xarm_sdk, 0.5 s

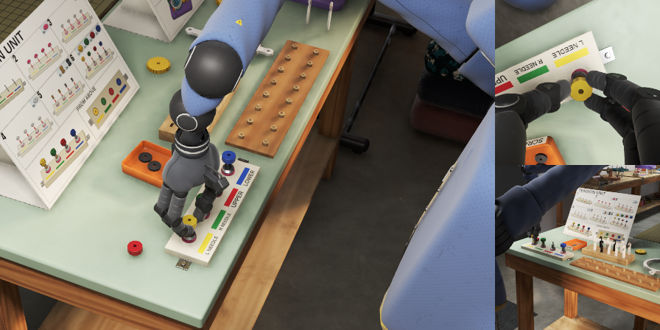R 535 234 932, 0 0 -100, 23 97 0, 15, tips 0 -18 176, 15 19 177, -15 19 177. Base. Camera -86 1071 2071, 37 -62 -69, -82 -56 6
arm.set_servo_cartesian([535.1, 233.9, 931.9, 180.0, -0.1, 166.4])
arm.set_gripper_position(84)
arm.move_thumb(0.0, -18.5, 176.2)
arm.move_index(15.2, 18.9, 177.2)
arm.move_middle(-15.2, 19.2, 177.0)
base.move(0.0, 0.0, 0.0)

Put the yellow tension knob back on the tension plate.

arm.set_servo_cartesian([532.8, 235.4, 930.7, 179.9, 0.0, 133.7])
arm.set_gripper_position(1)
arm.move_thumb(0.0, -11.2, 173.9)
arm.move_index(15.2, 14.0, 175.7)
arm.move_middle(-15.2, 11.4, 174.3)
base.move(0.0, 0.1, 0.0)
